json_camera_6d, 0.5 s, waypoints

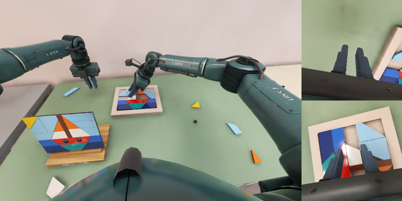R -103 -43 595, -57 61 55, -9 -71 69, 35. L -301 -76 601, 0 69 72, 100 -7 6, 17. Base. Head -8 46. Camera 461, 0 -70 -72
{"right": {"position": [-0.103, -0.043, 0.595], "rotation": [-0.815, -0.345, -0.466, -0.095, -0.714, 0.694], "gripper": 0.035}, "left": {"position": [-0.301, -0.076, 0.601], "rotation": [-0.088, -0.716, 0.692, 0.996, -0.065, 0.060], "gripper": 0.017}, "base": [0.000, 0.000, 0.000], "head": [-0.141, 0.800]}

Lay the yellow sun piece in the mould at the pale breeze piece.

{"right": {"position": [-0.103, -0.057, 0.581], "rotation": [-0.815, -0.345, -0.466, -0.095, -0.713, 0.694], "gripper": 0.035}, "left": {"position": [-0.301, -0.076, 0.601], "rotation": [-0.088, -0.716, 0.692, 0.996, -0.065, 0.060], "gripper": 0.017}, "base": [0.000, 0.000, 0.000], "head": [-0.141, 0.800]}
